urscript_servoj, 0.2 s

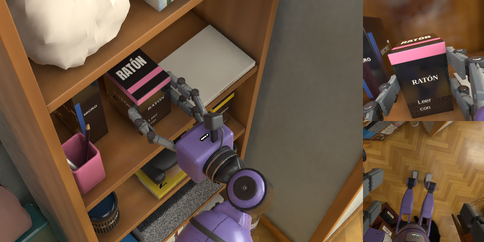R joints 154 55 -76 104 -51 99 -92, 420 33 594, 0 0 -100, 0 -100 0, 128. L joints 26 48 2 128 150 80 66, 587 464 350, 73 68 -9, 68 -73 0, 78. Torso joints 376. Camera 30 404 1267, 49 1 -87, 3 -100 0
servoj([2.6927, 0.9606, -1.3224, 1.8225, -0.8867, 1.7346, -1.6118]) # right
rq_move(0) # right
servoj([0.4581, 0.8345, 0.0431, 2.2326, 2.6169, 1.3945, 1.1567]) # left
rq_move(99) # left
set_torso([0.376])

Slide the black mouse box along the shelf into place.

rq_move(73) # left
